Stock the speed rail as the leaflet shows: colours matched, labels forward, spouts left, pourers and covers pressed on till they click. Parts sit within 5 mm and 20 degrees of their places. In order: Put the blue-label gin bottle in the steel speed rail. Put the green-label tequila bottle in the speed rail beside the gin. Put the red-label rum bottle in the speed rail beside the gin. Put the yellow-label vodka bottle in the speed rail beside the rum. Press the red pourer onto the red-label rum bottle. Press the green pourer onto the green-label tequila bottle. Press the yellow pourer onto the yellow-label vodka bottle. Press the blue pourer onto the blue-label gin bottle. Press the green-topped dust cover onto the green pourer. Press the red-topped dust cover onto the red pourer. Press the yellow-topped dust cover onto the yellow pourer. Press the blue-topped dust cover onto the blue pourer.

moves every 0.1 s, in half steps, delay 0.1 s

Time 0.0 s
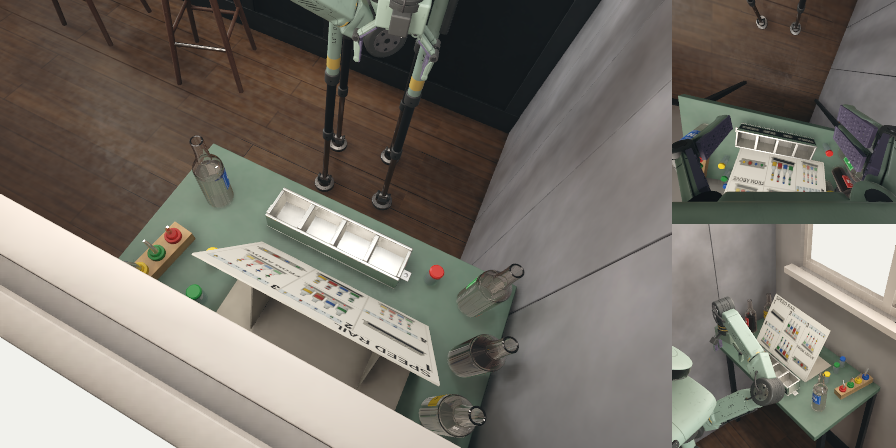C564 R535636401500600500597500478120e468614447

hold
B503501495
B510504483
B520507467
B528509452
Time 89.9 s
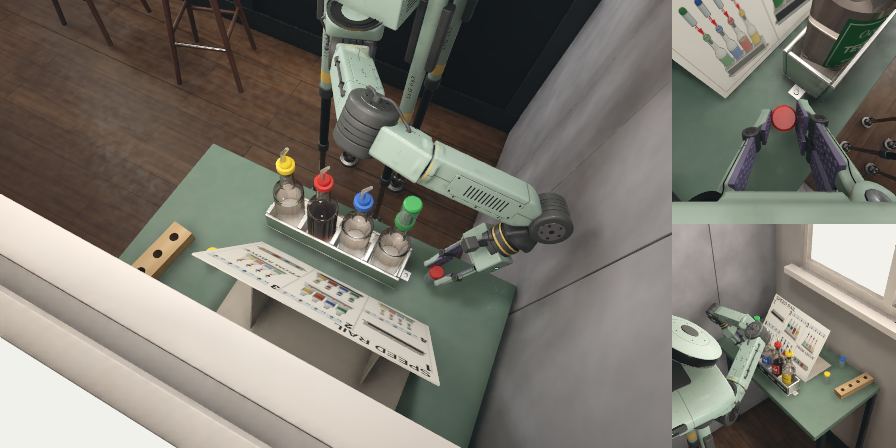C564 R569699318444582487477500597030e522634362

R498452499500498500500
R496424494500490500500
R494402489500482500500
R488386482500472500500
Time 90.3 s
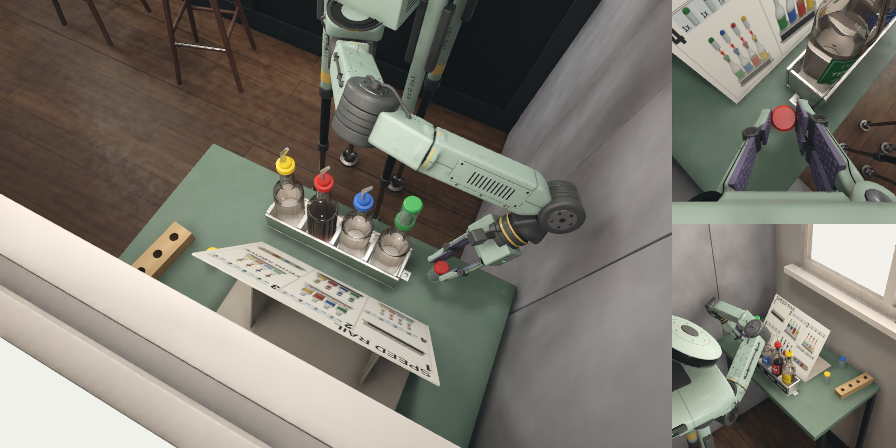C564 R568687317445582485472500596030e521629364

R482380475500462500500
R472384473500456500500e454456530
R463382473499450502500e438474523
R451386477499450502500e426486520
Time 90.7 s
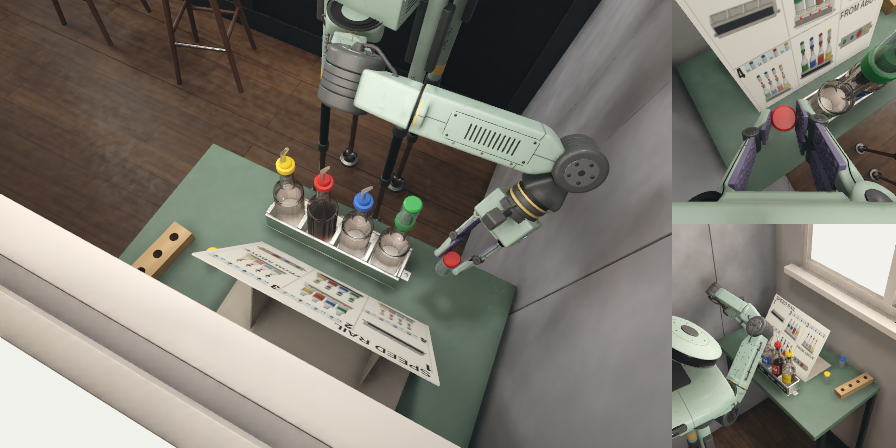C564 R563661312452582469445500584030e514617370

R442394482500454500500e423490523
R433400489500456500500e418492530
R426402499499456502500e414492537
R427410512499458502500e419492541
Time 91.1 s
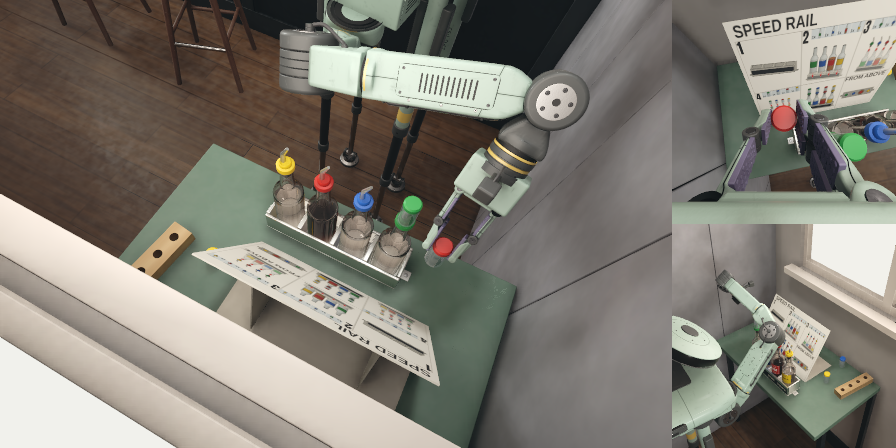C564 R548634309468582452417500555030e492614378

R426418525500464500500
R421438547500474500500
R415456566500486500500
R413474580e422508556
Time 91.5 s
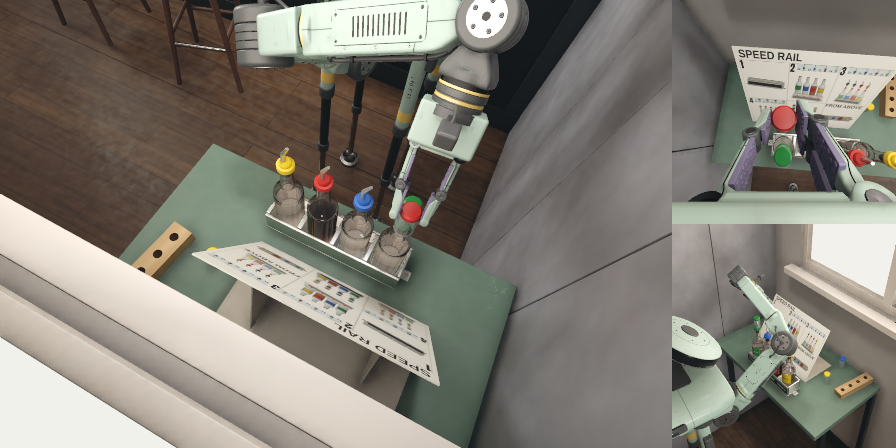C564 R533621317479581446407500537030e478613386

R415488587502504501500e428514556
R416500588504510502500e434518559
R422510586504512502500
R438520569503512499500
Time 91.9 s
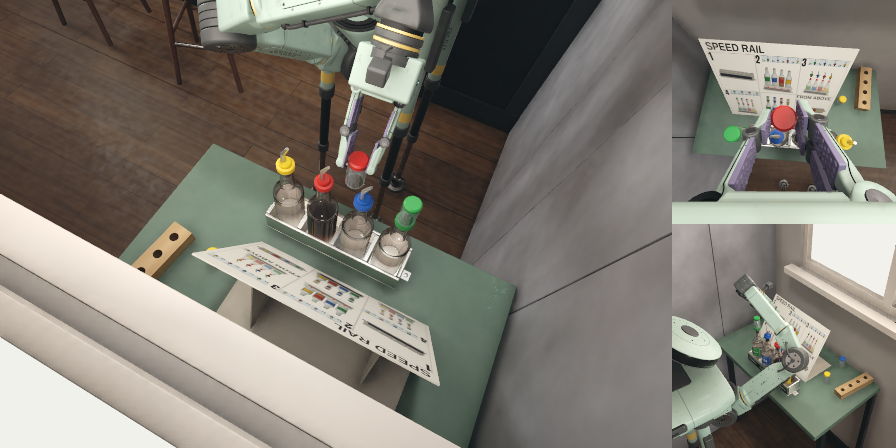C564 R515618335477581446408500540030e461616400

R454528552503510499500e460506557
R475524528e477492549
R491514511502504501500e492490529
R499510502e500494511
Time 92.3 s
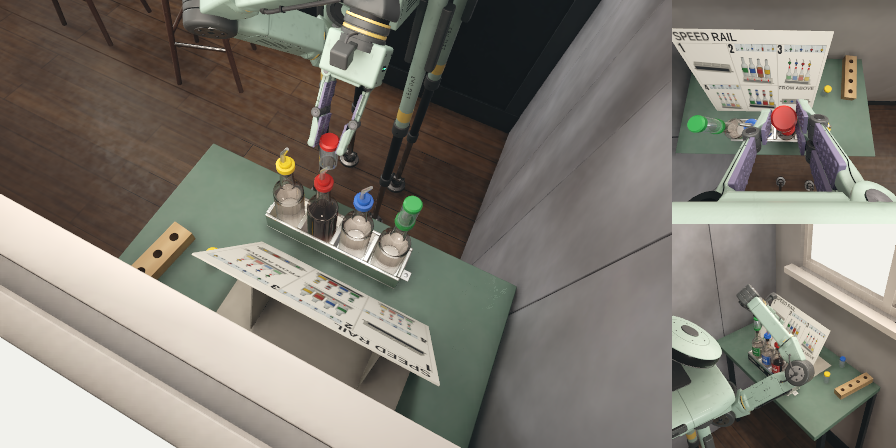C564 R506623345474582448411500545030e452617413

hold
hold
hold
R499512502
R498526504
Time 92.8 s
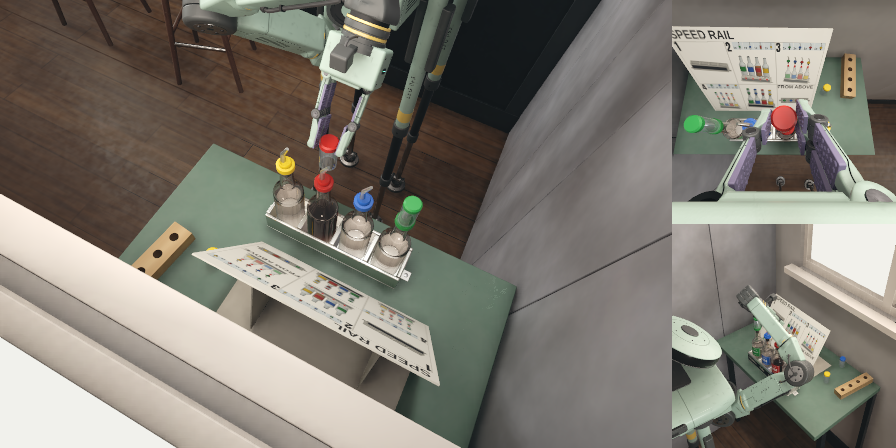C564 R506624345474582449411500545030e452617413

R496538505
R494542504501500498500
R495544502
R497546503
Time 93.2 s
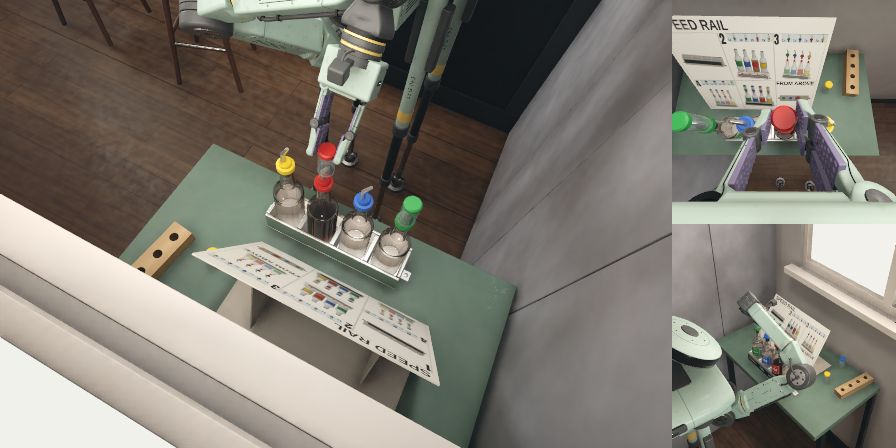C564 R505631346474582449411500545030e449620414

R499534502
R500522500
R500516500
R500518500
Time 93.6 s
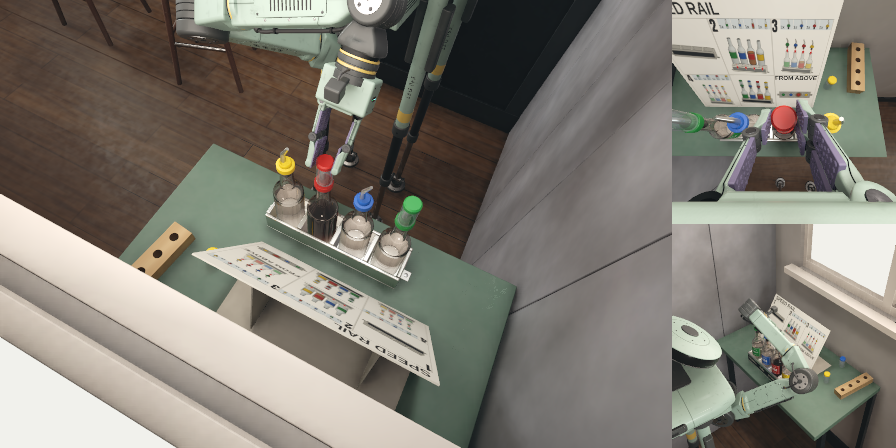C564 R505639346474582449411500545030e447624415

R500518500
R498522499e493516495
R499522497
hold
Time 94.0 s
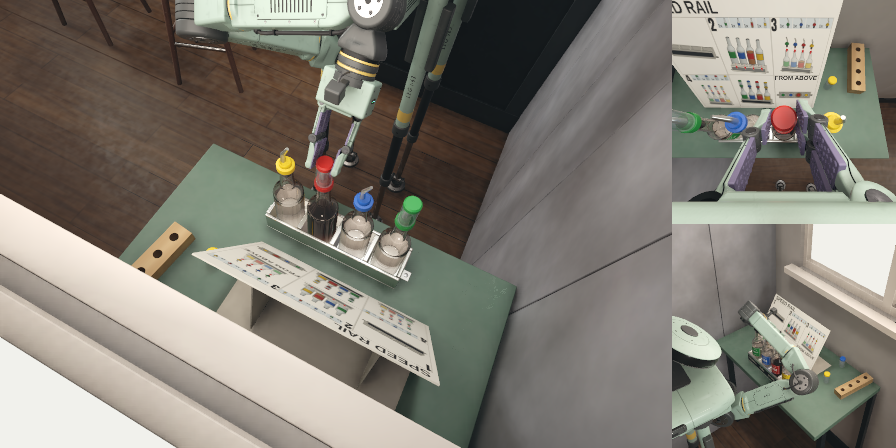C564 R505640346474581448411500545030e446625415

hold
R499512497
R499504497504500500512
R501502498503500499500
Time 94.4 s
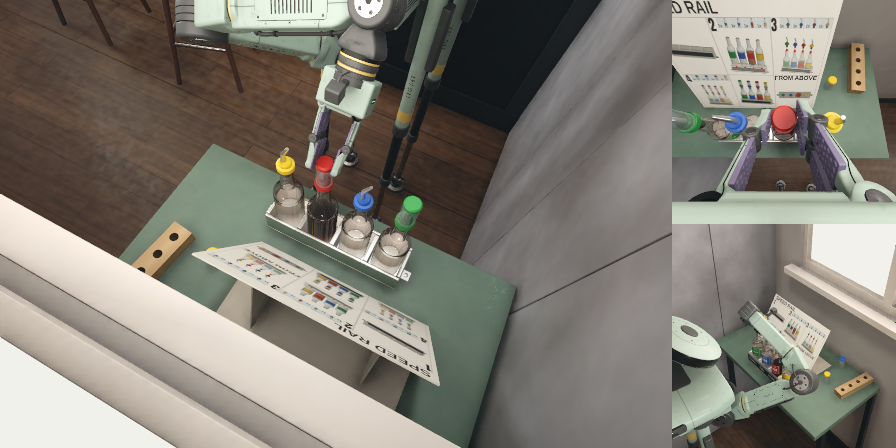C564 R505640346474581448411500545030e446625415

hold
hold
R499496502500500500512
R503480508
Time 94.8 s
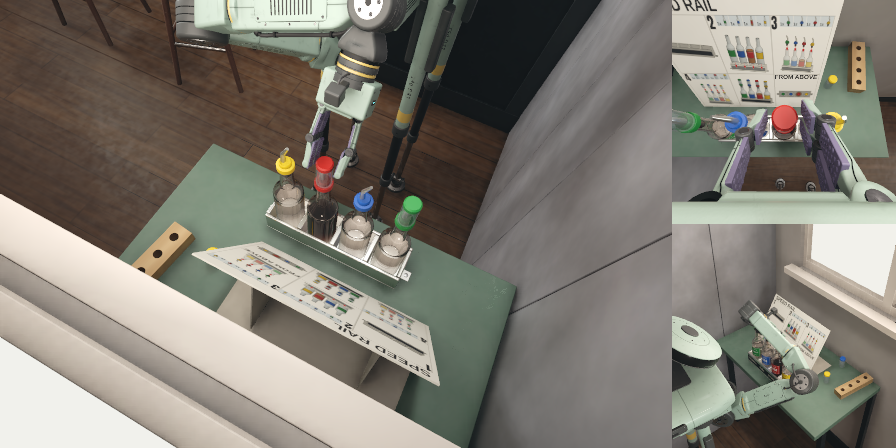C564 R505640346474582449411500545042e446625414

R503464514
R487458514503500499500e503482519
R465462511505500498500e494480543
R432472506506498496500e482500553
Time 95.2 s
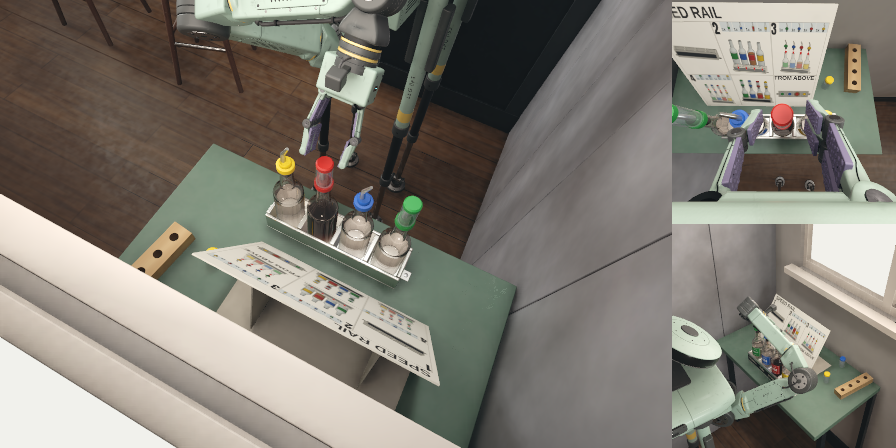C564 R503633349474583450411500545054e447621419

R407484499506498496500e474514561
R398508489506496496500e471524562
R403530482505496498500
R410556477505494498500
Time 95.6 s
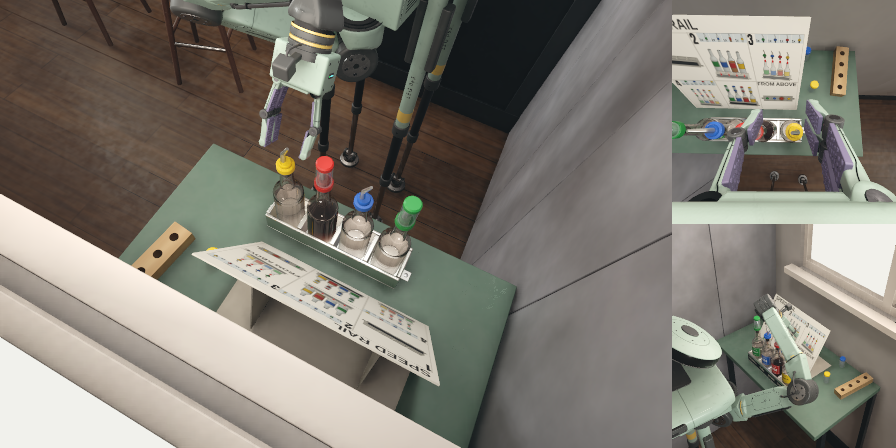C564 R483632348478586453410500543054e440627431

R415578470504494500500e471554531
R418590469504494500500e476546540
R420592472505494498500e478550530
R425596472505494498500
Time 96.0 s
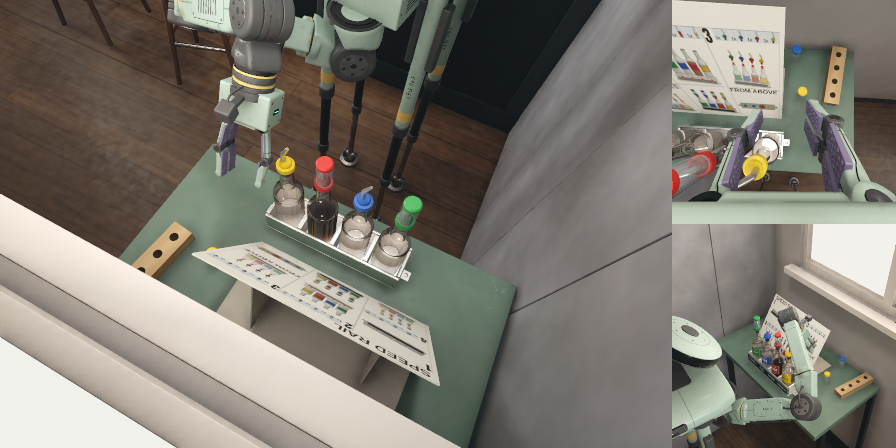C564 R467646342481588456408500539054e436635436

R430600470505492498500
R441604470504490500500
R452606469504490500500
R471590472503492499500
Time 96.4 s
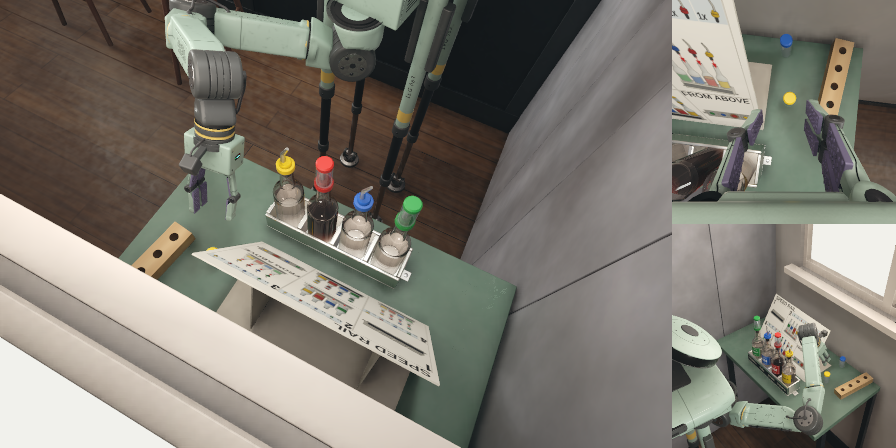C564 R452668336485590459406500533054e432649439

R486570477502494501500
R496544485
R499520493
R501508498
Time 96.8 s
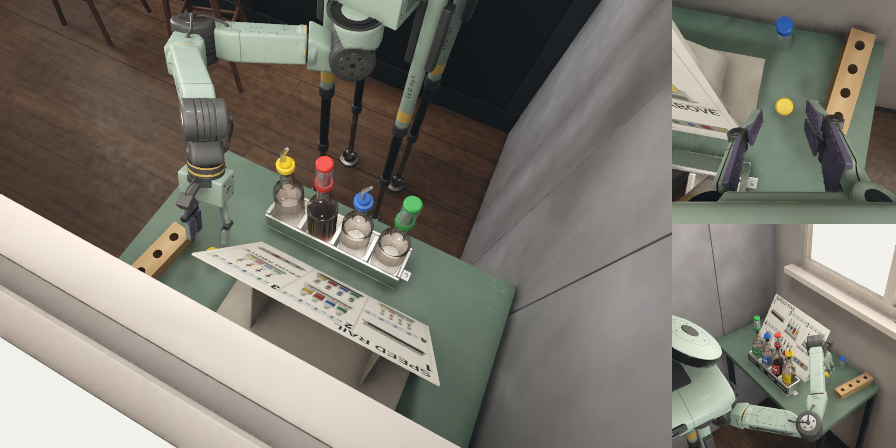C564 R447684331487591460404500529054e431657437

hold
hold
hold
R499518493
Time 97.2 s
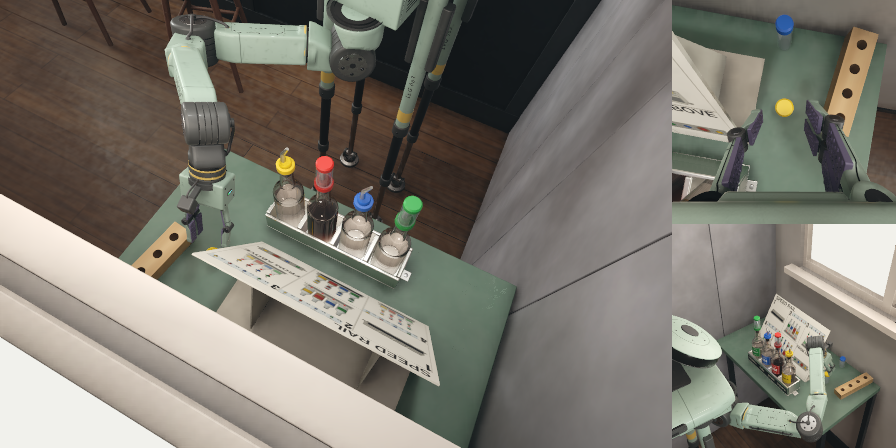C564 R447685330487591460404500529054e431658437

R497538488
R496552485
R496550483
R497542486
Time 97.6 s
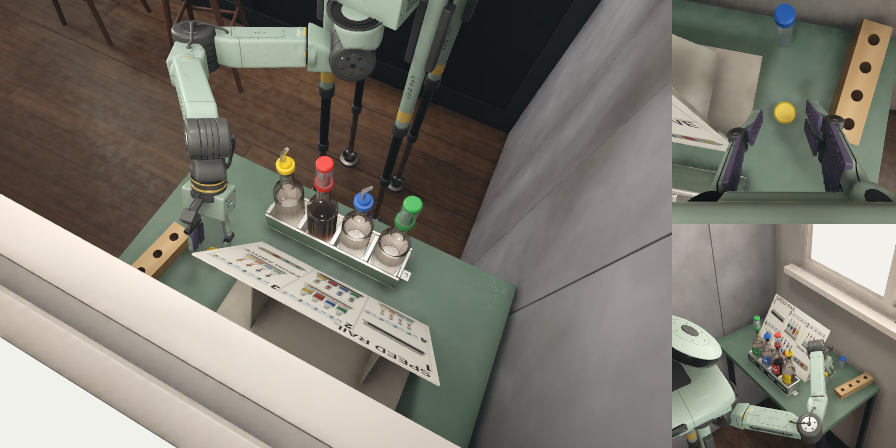C564 R446695327487591460404500529054e430662436

R498530490500500500460e500522496
R498516495500500500460
R499508497500500500460
R500502500500500500460
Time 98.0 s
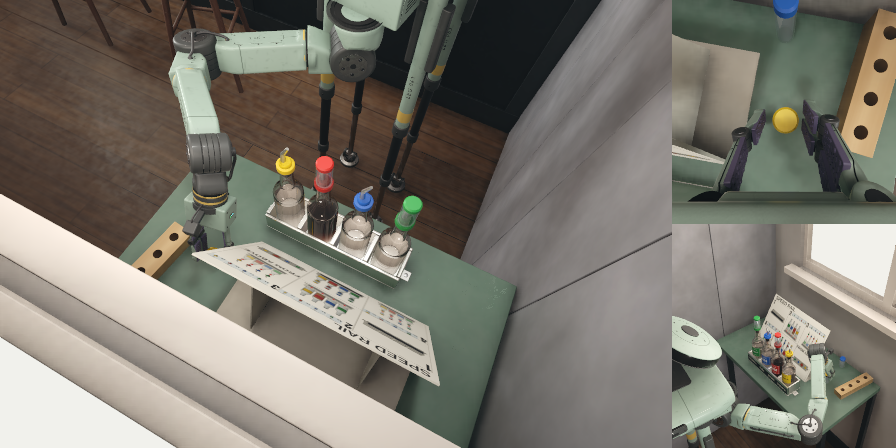C564 R446699326487591460404500529039e431665435

R499500502500500500461
hold
R500500500
R500496500
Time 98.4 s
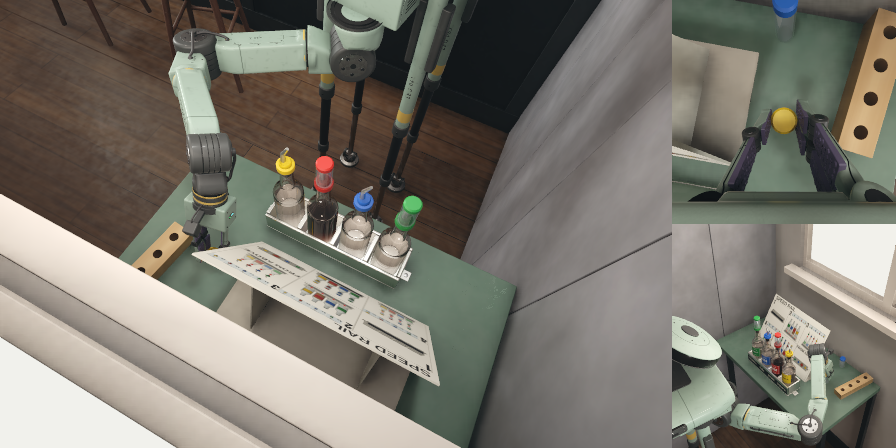C564 R446699326487591460404500529030e431665435

R500478500
R502454501
R506424507
R510400513
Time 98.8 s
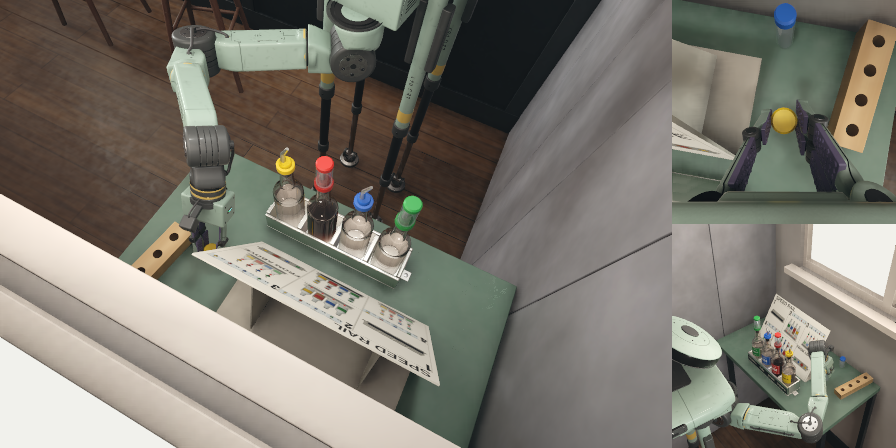C564 R446692326487591460404500529030e431663435

R520388519
R531384524
R537384527
R541384526500498500500e515440491
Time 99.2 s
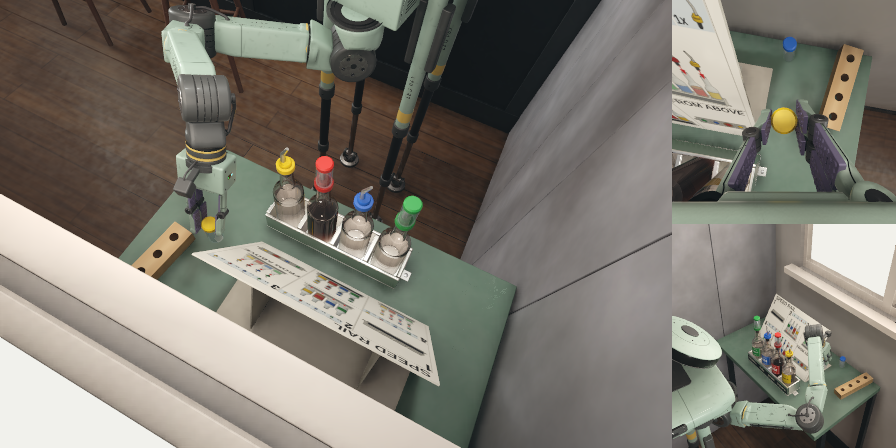C564 R451667331487591460404500529030e432649434

R543388527
R545388528501500498500
R546386530
R548388531500502500500
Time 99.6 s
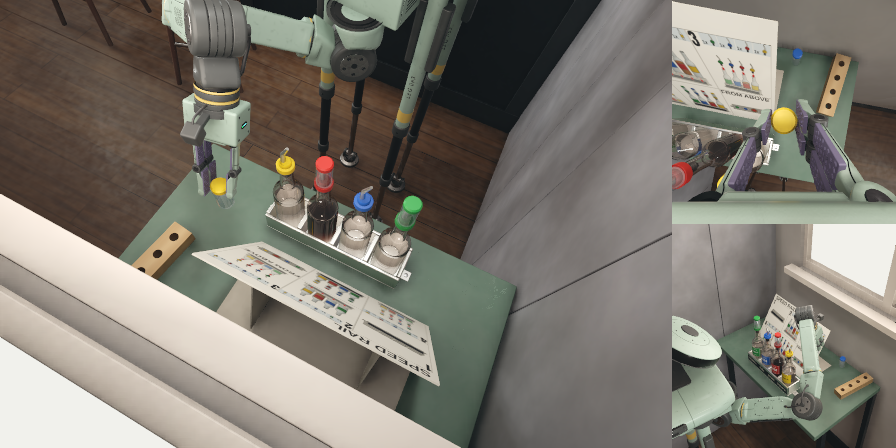C564 R461642337488591459404500529030e436635433

R554402536
R561418539
R569444543e522462499
R573472542
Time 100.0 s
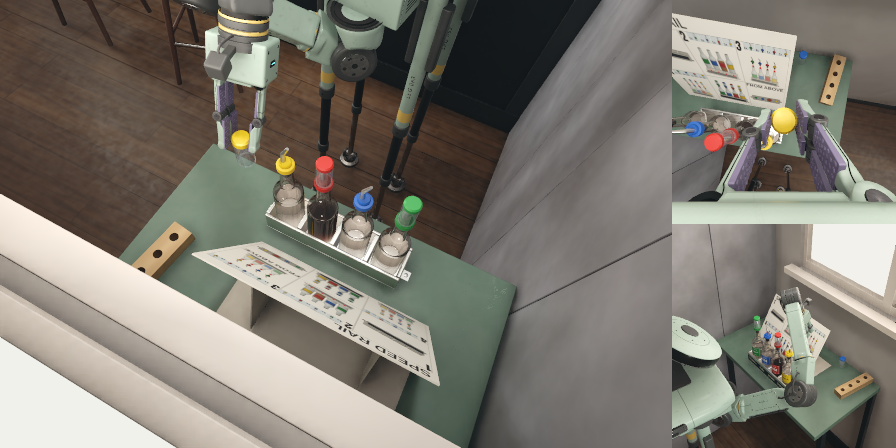C564 R473622346487590459404500529030e443621433

R567502537
R552520531
R530522517
R511514505
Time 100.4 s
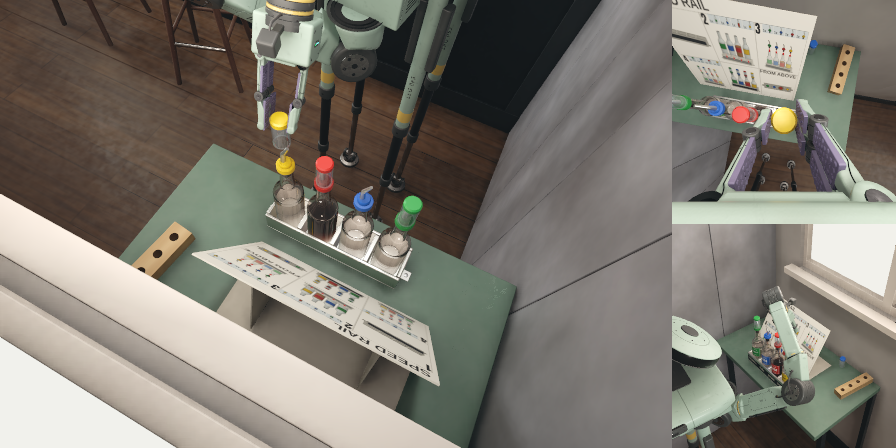C564 R487622353487590459404499529030e445618434

R502508501
R500504500
R500502500
hold
hold
